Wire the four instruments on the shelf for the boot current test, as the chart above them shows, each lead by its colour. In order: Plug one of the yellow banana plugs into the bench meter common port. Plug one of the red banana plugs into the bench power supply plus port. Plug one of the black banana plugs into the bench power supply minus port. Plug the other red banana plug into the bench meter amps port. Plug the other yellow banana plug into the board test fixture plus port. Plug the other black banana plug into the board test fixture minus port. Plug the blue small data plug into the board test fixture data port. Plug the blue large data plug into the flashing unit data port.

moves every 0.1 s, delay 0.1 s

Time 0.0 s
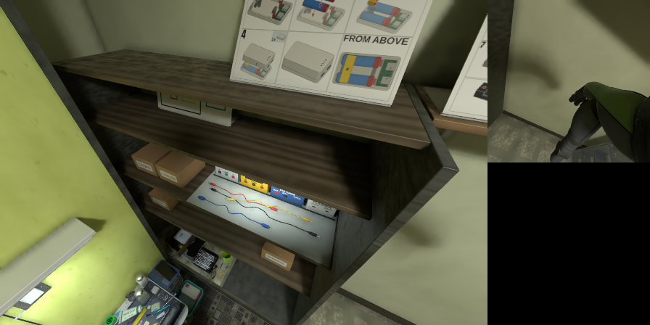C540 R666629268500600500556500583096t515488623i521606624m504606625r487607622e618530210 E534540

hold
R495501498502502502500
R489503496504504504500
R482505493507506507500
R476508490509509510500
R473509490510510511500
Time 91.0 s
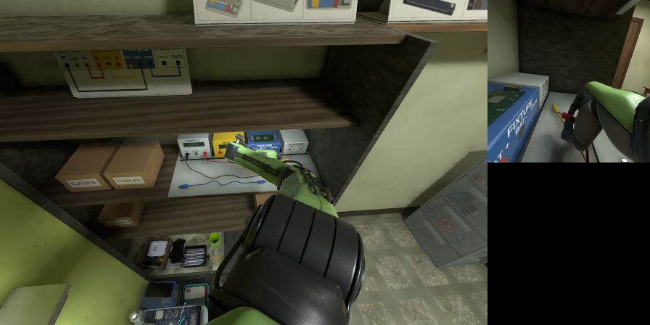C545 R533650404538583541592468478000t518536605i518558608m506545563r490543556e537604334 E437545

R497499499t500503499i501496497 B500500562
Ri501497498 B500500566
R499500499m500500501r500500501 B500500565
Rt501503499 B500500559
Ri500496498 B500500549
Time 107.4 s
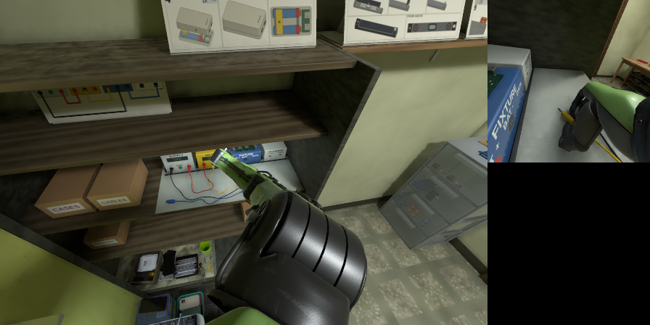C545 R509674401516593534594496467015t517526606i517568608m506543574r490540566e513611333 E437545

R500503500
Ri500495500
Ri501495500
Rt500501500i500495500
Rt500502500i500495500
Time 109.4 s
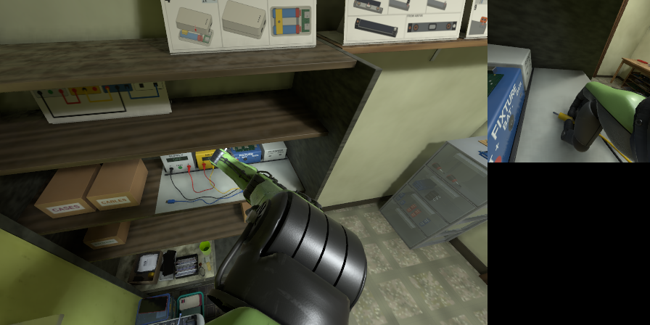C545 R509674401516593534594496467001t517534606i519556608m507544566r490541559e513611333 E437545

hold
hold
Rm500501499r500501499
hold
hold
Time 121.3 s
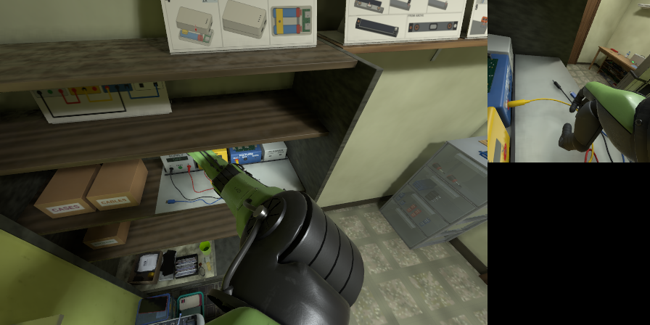C545 R479664391512597520584501445014t517526606i518568608m507544574r490540566e489603335 E437545

hold
hold
hold
hold
B500500498
B500500489
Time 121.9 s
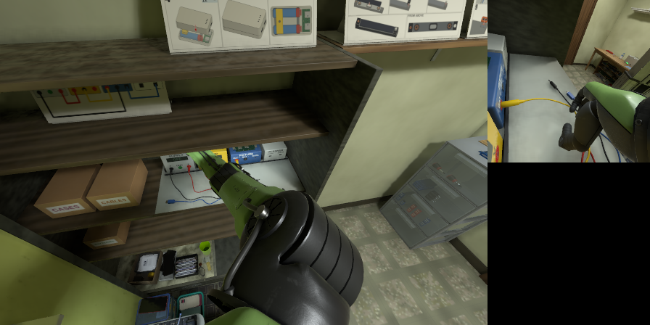C545 R479664390513597520583500445014t517526606i518568608m507544574r490540566e489603335 E437545

B500500472
R502500501 B500500457
B500500451
B500500457
B500500473
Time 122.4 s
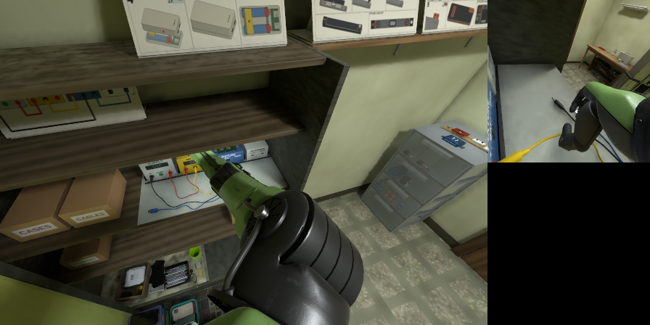C545 R479664390513597520583500445014t517526606i518568608m507544574r490540566e488603334 E437545

hold
R496499498
hold
hold
hold
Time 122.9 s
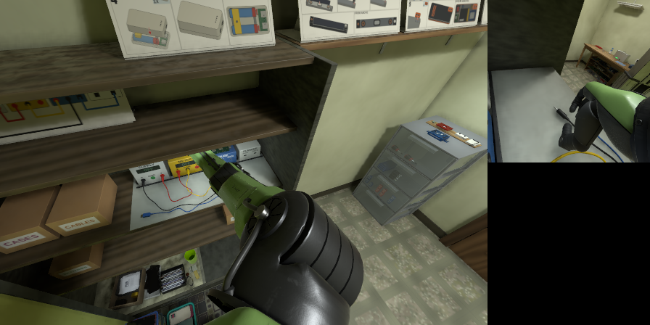C545 R479664390513597520583500445014t517526606i518568608m507544574r490540566e489603335 E437545

R502499506504499501500
R503499512509497502500
R506497516512496502500
R509495516513496502500
R507496511509497501500
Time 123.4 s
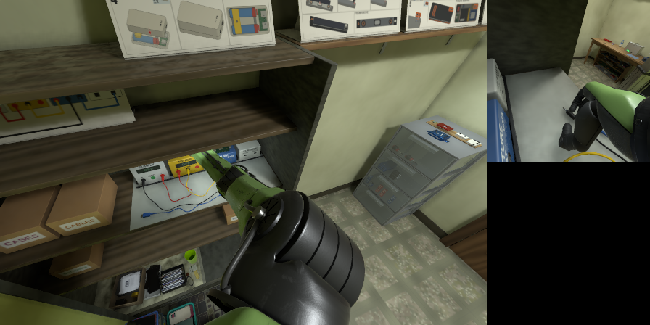C545 R481663396509594533585510449014t517526606i518568608m507544574r490540566e494606334 E437545

R501499503
R495502492494502499500
R491506484487504498500
R491505484487504498500
R495502486490503498500
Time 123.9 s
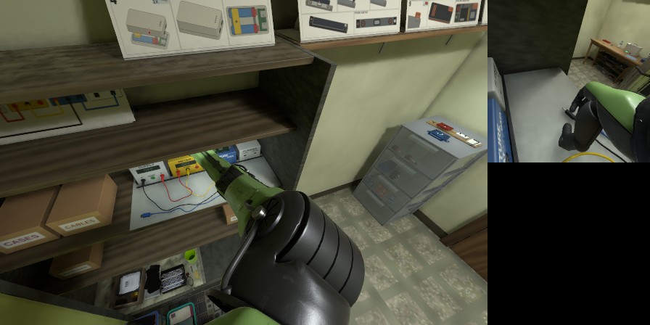C545 R479664393511596525584504446014t517526606i518568608m507544574r490540566e491604334 E437545

R498500491494501499500
R499500495497501500500
hold
R500500499500500500500
R500500500
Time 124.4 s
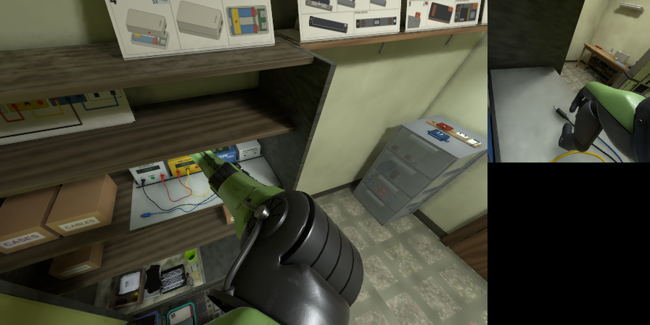C545 R479664390512597519583500445014t517526606i518568608m507544574r490540566e489603335 E437545

hold
R501500500
R506503499500500499500
R511508497500500498500
R515513497500500497500
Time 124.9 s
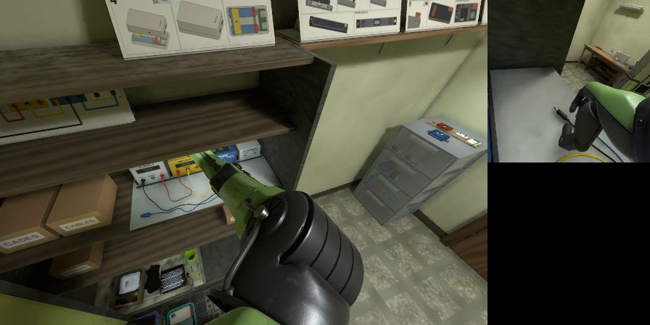C545 R480665390513597519583499445014t517526606i518568608m507544574r490540566e489603334 E437545

R515516497501499498500
R509516498502499499500
R503515499502500501500
R500511499502500501500
R499507499
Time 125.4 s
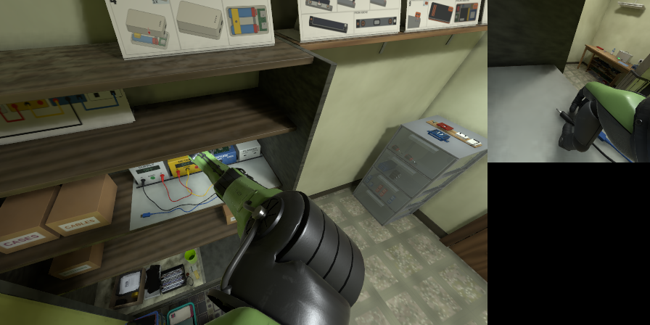C545 R485674389515596522584499445014t517526606i518568608m507544574r490540566e492607333 E437545

R500503500
hold
hold
Rt500504500i500496500
Rt500505500i500495500
Ri500495500
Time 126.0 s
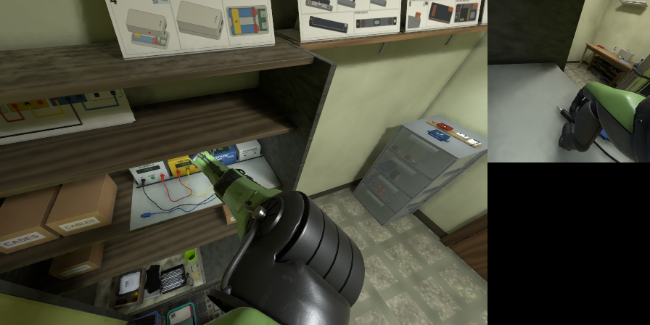C545 R485675389515596522584500446013t517527606i518567608m507544574r490540566e492607332 E437545

Ri501495500
Ri501495500
Rt500501500i501495500
Rt500502500i500495500
Rt500504500i500495500
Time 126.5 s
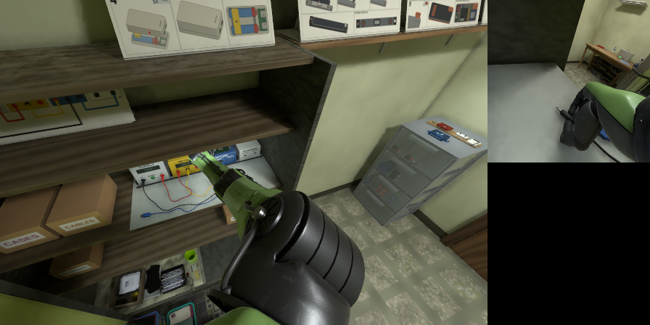C545 R485675389515596522584500446005t517532606i519559608m507544574r490540566e492607332 E437545

Rt500500499i500499499
Rt501502498i501497497m500500498r500500499
Rt501503498m500500497r500500497
Ri501496498
Rm500500497r500500497
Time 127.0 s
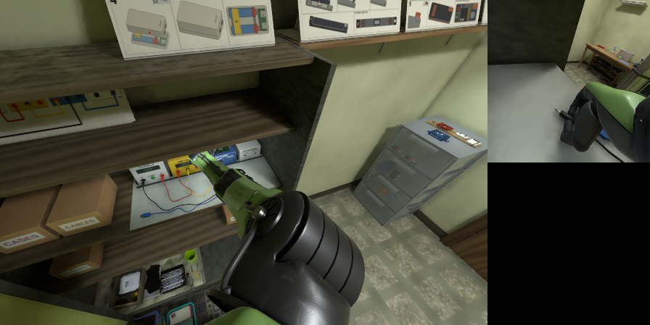C545 R485675389515596522584500446002t518534605i519557607m507544572r490540564e492607332 E437545

Rm500500497r500500497
Rt500502499m500500497
Rt500503499i501495498m500500497r500500497
R500498500t500506497i501492496m500500497
R500496500t500507497m500500497r500501498
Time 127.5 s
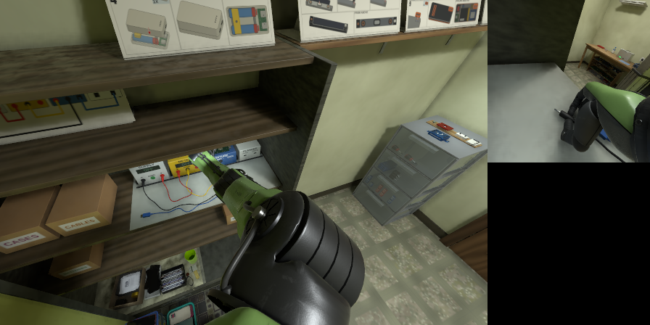C545 R485675389515596522584500446001t518534606i519557608m507544567r490540560e492607332 E437545

R500493500499500499500t501508496i501491495m500500497r500501498
R500490500i502491496
R499485505500499500500m500501498r500501498
R499482510501497501500
R498480518505493503500
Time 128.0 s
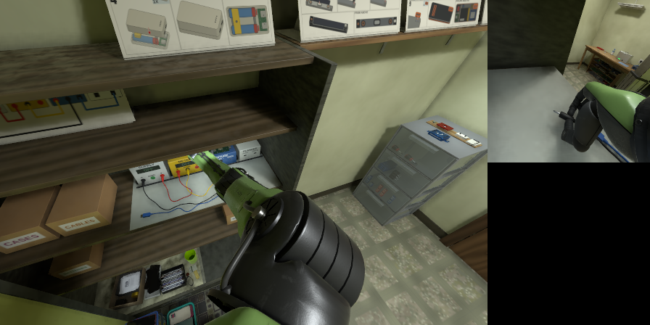C545 R485670389515596521584499446000t517535606i520556608m507544564r490541557e493606333 E437545

R497482523509489505500r500501499
R496486522509486505500
R496490517507484504500
R496493512505482502500
R496495509503482501500
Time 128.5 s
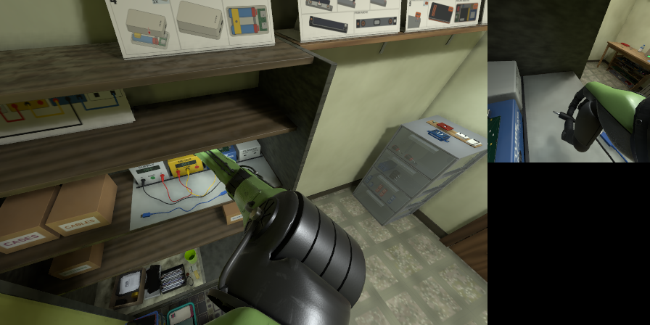C545 R483661401502594535593511466000t517535605i520556608m507545563r490543556e501608334 E437545

R496497506502482501500
R495497505501482500500
R495498503500482499500
R495499502499482498500
R495501500499482498500
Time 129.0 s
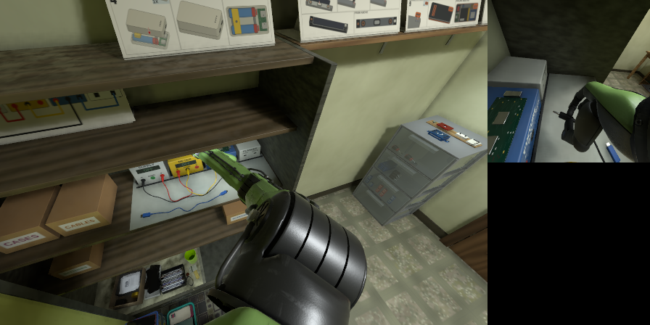C545 R480659404489593536599512500000t517535605i520556608m507545563r490543556e509611332 E437545

R495502499499482497500
R496505497498482497500
R496507496497483497500
R497509495497486497500
R498509495498489498500
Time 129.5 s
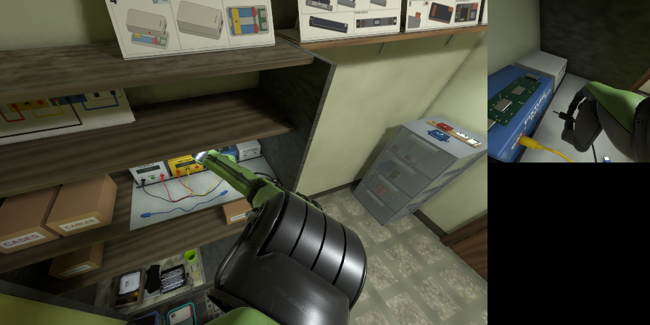C545 R477662403483595527593507535000t517535605i520556608m507545563r490543556e516614329 E437545

R499508496499492498500
R499505498499495499500t502507497i500491494
R499503498
hold
hold
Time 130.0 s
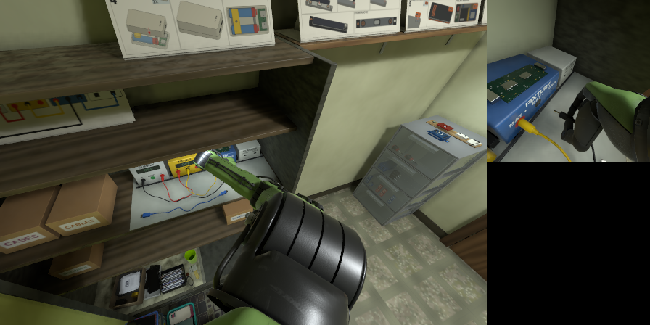C545 R477665401483596523589505545000t518535606i519556608m507545563r490543556e518615328 E437545

R500500500
hold
hold
R498501505499500500500
R496503511499501501500
R495504515499501502500
